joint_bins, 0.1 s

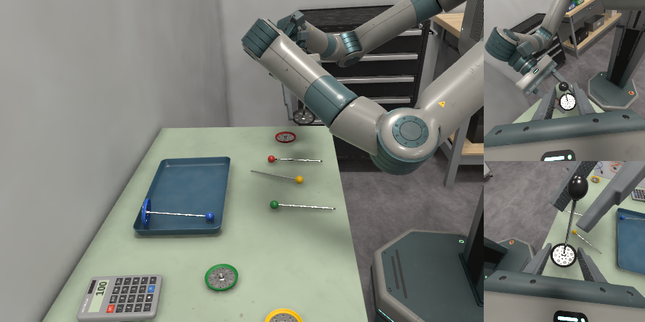R joints 54 8 -51 92 -103 89 -38, 559 134 141, -18 60 -78, 96 27 -2, 66. L joints 54 39 -35 95 -66 98 -72, 553 158 251, -31 -75 -59, -86 49 -17, 42. Torso joints 777. Camera 508 1147 609, 20 -83 -52, -98 -19 -7

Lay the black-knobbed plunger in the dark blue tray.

123 131 134 130 133 124 127 113 124 122 130 117 140 127 130 83 128
